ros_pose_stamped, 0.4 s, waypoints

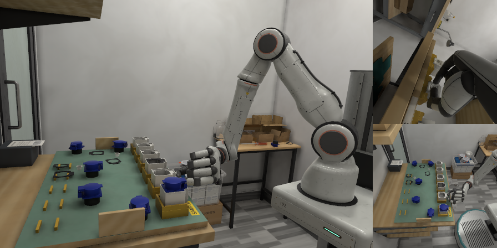R 489 -218 59, 98 -14 -12, 15 98 13, 3, tips 24 49 154, 25 83 157, 9 64 89, -15 61 80, -31 59 73. Base. Camera 835 445 380, -48 -85 -19, -87 48 5
pose: {position: {x: 0.4888, y: -0.2176, z: 0.0591}, orientation: {x: 0.102, y: 0.740, z: -0.002, w: 0.665}}
gripper: {position: 0.0031}
thumb: {thumb_x: 0.0237, thumb_y: 0.0488, thumb_z: 0.1544}
index: {index_x: 0.0254, index_y: 0.0825, index_z: 0.1570}
middle: {middle_x: 0.0095, middle_y: 0.0641, middle_z: 0.0891}
ring: {ring_x: -0.0147, ring_y: 0.0609, ring_z: 0.0798}
little: {little_x: -0.0313, little_y: 0.0593, little_z: 0.0726}
base: {forward: 0.0000, left: 0.0000, turn_left: 0.000}

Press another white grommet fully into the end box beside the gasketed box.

pose: {position: {x: 0.4917, y: -0.2172, z: 0.0584}, orientation: {x: 0.104, y: 0.734, z: -0.004, w: 0.672}}
gripper: {position: 0.0000}
thumb: {thumb_x: 0.0245, thumb_y: 0.0557, thumb_z: 0.1512}
index: {index_x: 0.0265, index_y: 0.0760, index_z: 0.1538}
ring: {ring_x: -0.0149, ring_y: 0.0606, ring_z: 0.0802}
little: {little_x: -0.0304, little_y: 0.0588, little_z: 0.0731}
